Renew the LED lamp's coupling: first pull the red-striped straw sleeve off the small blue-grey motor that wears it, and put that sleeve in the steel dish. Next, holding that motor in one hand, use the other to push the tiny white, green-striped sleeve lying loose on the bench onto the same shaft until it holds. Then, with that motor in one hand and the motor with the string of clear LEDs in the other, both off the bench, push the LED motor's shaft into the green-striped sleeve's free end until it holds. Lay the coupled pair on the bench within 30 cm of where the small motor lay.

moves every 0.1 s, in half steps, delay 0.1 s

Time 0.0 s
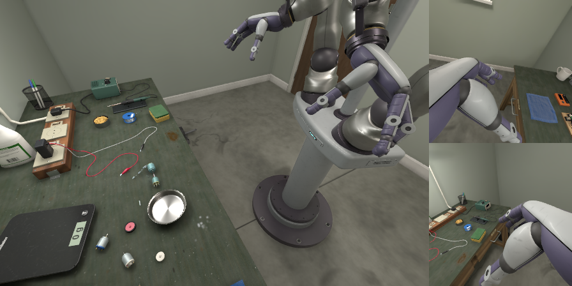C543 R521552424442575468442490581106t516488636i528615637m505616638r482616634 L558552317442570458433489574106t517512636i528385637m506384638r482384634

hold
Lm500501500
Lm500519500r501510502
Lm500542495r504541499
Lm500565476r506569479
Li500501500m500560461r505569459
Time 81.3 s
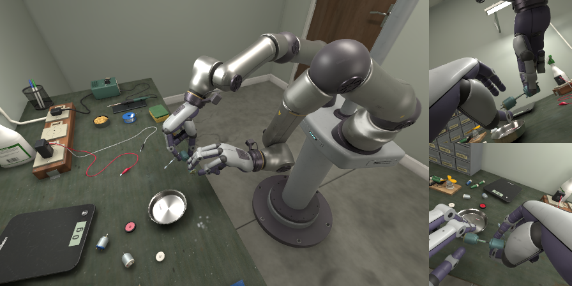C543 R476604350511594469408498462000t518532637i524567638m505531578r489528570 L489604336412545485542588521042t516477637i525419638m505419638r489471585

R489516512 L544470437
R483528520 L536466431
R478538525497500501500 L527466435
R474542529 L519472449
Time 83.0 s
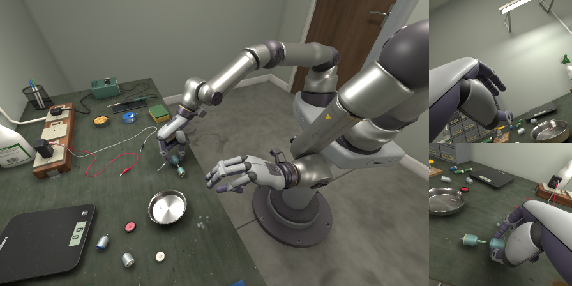C543 R464624363508593465408494462000t517533637i524567638m505531578r489528570 L501594315412545485542588521042t516478637i525419638m505419638r489469588

R500510500
R500512500
R500510500
R500498500t503511497i499488496
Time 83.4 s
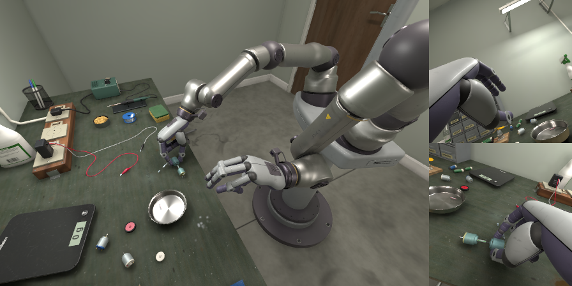C543 R464625363508593465408494462000t517533637i524567638m505531578r489528570 L502594315412545485542588521042t516478637i525419638m506419638r489469588

R502498501
hold
hold
hold
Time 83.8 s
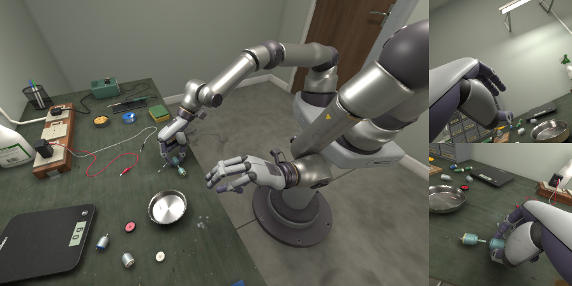C543 R465625363508593465408494462000t517533637i524567638m505531578r489528570 L501594315412545485542588521042t516478637i525419638m505419638r489469588

hold
Rt502509498i499490497
R500502500t502507498i499492497m500500501r500500501
Rt501506499i499494498m500501503r500501502
Rt501505499i499495498m500501505r500501504
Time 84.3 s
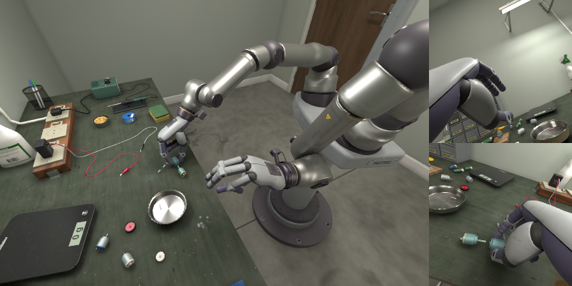C543 R464625363508593465408494462001t517532637i524567638m505531579r489528570 L501594315412545485542588521042t516478637i525419638m505419638r489469588

Rm500501506r500501505
Rm500501506r500500505
Rt501505499
Rt501502500i500498500m500500501r500499500
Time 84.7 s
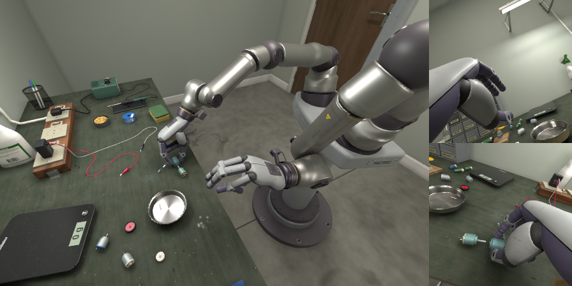C543 R465626363508593465408494462002t517532637i524568638m506533586r489529576 L501594315412545485542588521042t516478637i525419638m506419638r489469588

R500500500t500499500i500501500m500499497r500500497
hold
Rt500498500i500501500
Rt500498500i500502500m500500499
Rt500496500i500504500
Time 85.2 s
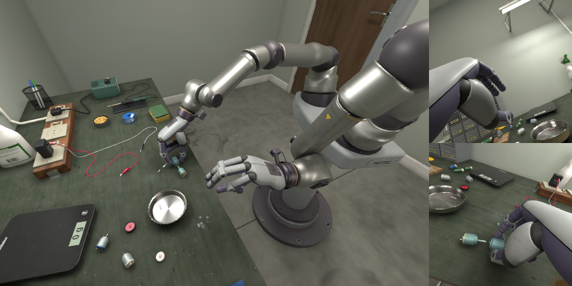C543 R465625363508593465408494462004t517530637i524569638m505532583r489528574 L501594315412545485542588521042t516478637i525419638m505419638r489469588

Rt500494500i501506500m500501506r500501506
Rm500503510r500501509
Rt499496499m500503510r500502510
Rm500503509r500501508
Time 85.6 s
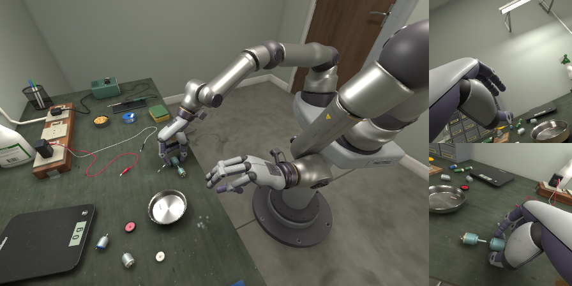C543 R465625363508593465408494462012t517526637i525575638m506534591r489529580 L501594315412545485542588521042t516478637i525419638m506419638r489469588

Rr500501506
Rt500501500m500501504
Rt500502501
Rr500500501
R501496498t500502500
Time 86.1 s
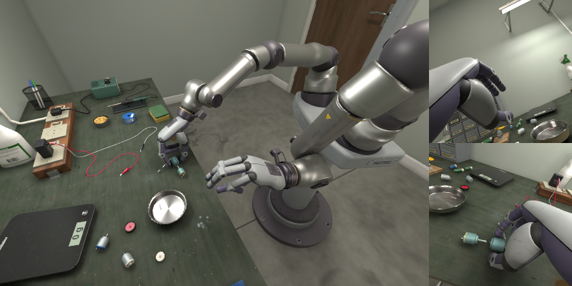C543 R465626363508593465408494462015t516525637i525575638m506536598r489530587 L501594315412545485542588521042t516478637i525419638m506419638r489469588

R502488496t500502500
R502476496
R501462498
R502450510
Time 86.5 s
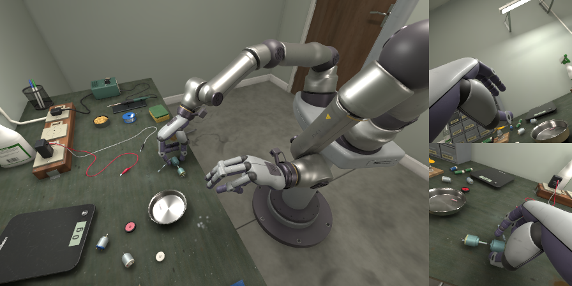C543 R465623363508593465407494463013t517527637i525576638m506536598r489530588 L501594315412545485542588521042t516478637i525419638m505419638r489469588

R501440528
R501440546
R502448557
R500460552
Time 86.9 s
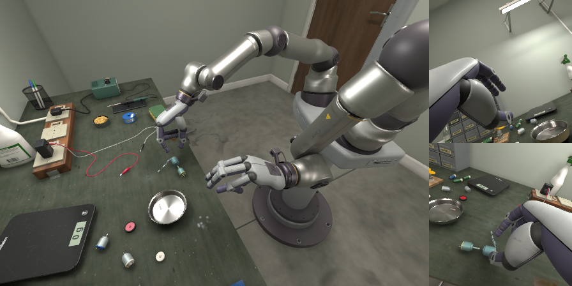C543 R465611368508593465408494463012t517527637i525576638m505536598r489530588 L501594315412545485542588521042t516478637i525419638m505419638r489469588

R499472536
R502486519
hold
hold
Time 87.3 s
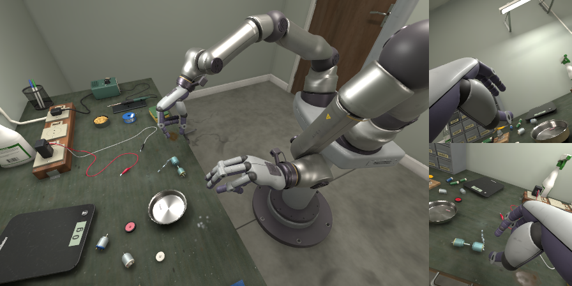C543 R465604376508593465408494462012t517527637i525576638m505536598r489530588 L502594315412545485542588521042t516478637i525419638m506419638r489469588

hold
hold
hold
hold
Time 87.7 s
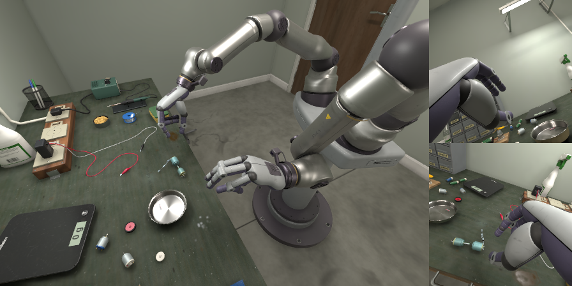C543 R465604377508593465408494462012t517527637i525576638m505536598r489530588 L502594315412545485542588521042t516478637i525419638m505419638r489469588

hold
hold
hold
hold
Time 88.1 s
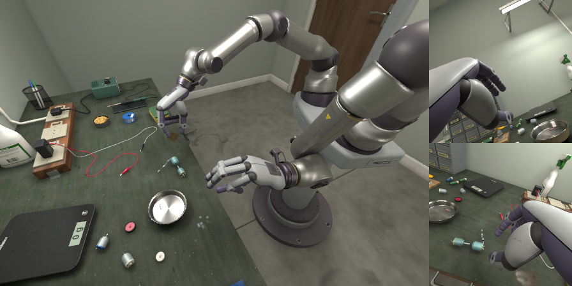C543 R465604377508593465408494462012t517527637i525576638m505536598r489530588 L502594315412545485542588521042t516478637i525419638m506419638r489469588

done
